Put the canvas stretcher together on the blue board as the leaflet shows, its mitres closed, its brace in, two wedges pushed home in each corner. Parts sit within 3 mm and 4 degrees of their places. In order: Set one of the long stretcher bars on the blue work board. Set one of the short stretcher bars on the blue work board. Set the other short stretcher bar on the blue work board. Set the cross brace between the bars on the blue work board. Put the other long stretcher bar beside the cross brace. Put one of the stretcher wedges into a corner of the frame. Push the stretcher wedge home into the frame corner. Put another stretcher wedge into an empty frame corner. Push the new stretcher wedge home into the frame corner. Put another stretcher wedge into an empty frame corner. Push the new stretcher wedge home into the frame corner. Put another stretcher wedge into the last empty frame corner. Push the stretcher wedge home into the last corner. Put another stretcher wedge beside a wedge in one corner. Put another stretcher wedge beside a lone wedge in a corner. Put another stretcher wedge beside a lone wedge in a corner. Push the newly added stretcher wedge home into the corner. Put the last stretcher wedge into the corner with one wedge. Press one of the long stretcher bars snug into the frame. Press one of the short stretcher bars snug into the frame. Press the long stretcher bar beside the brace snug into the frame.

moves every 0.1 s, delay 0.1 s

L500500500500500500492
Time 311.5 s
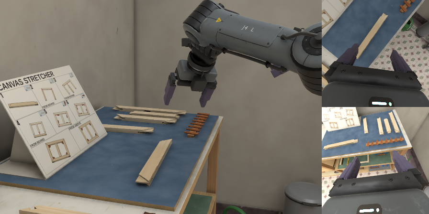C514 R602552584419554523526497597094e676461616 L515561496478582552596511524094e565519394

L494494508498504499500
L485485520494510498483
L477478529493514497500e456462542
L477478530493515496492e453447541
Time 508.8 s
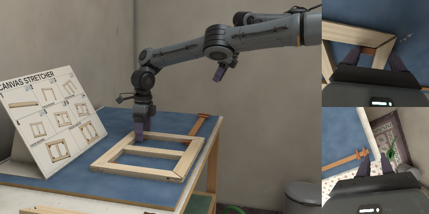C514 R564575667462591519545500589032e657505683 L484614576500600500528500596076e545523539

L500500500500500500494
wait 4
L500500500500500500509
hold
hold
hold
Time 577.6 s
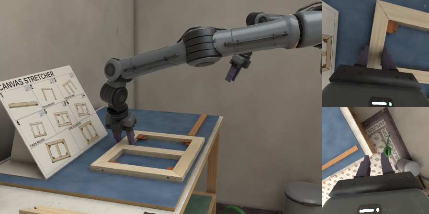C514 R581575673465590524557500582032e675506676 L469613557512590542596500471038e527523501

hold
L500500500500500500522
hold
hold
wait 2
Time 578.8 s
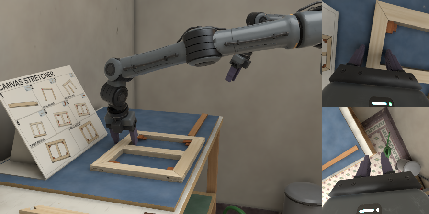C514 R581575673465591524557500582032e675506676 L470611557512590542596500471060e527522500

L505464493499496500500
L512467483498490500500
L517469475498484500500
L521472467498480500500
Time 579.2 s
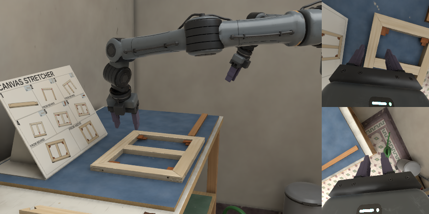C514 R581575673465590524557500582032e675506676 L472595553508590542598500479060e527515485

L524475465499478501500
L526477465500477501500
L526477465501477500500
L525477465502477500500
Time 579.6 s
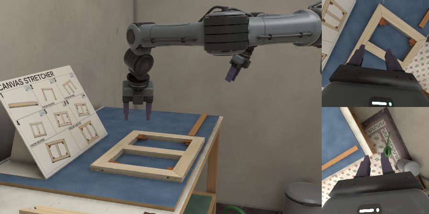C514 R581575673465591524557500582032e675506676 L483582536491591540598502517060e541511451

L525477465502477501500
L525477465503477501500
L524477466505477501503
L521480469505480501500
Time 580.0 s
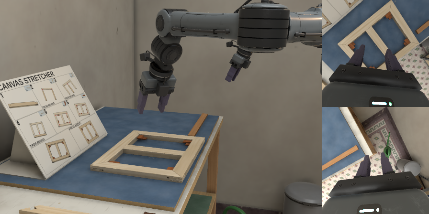C514 R581575673465591524557500582032e675506676 L494572520475589538586503551060e557507432

L517483474504484501500
L512488483503489501500e523500485
L507493490502494500500e514502491
L503497496501497500500e506502496
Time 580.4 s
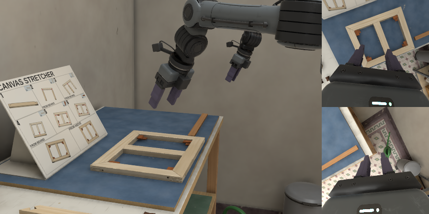C514 R581575673465591524557500582032e675506676 L500565510465586537573501568063e567506425

hold
hold
L500500500
hold
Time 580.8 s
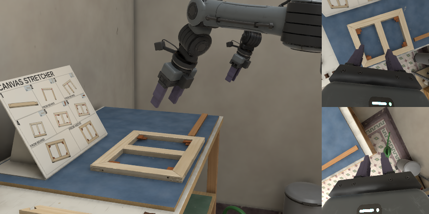C514 R581575673465590524557500582032e675506676 L501564509464586536572500570063e569506424

hold
hold
hold
hold
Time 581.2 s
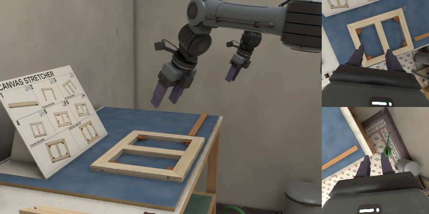C514 R581575673465590524557500582032e675506676 L501564509464586536572500570063e569506424

hold
hold
hold
hold
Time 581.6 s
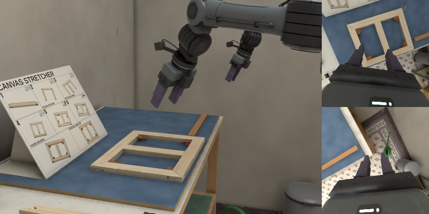C514 R581575673465590524557500582032e675506676 L501564509464586536572500570063e569506424

done
